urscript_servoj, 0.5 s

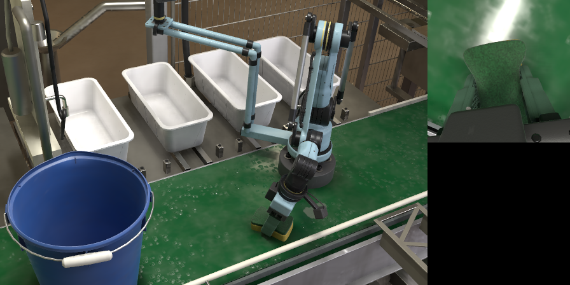R joints -3 14 154 -16 94 101, 257 -42 21, -5 -27 -96, -99 14 1, 49. Camera 1304 92 1058, -77 -22 -60, -30 95 4
servoj([-0.0589, 0.2459, 2.6965, -0.2721, 1.6389, 1.7629])
rq_move(121)

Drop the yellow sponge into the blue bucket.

servoj([0.0584, 0.1404, 2.4299, -0.2846, 1.5972, 1.6488])
rq_move(128)
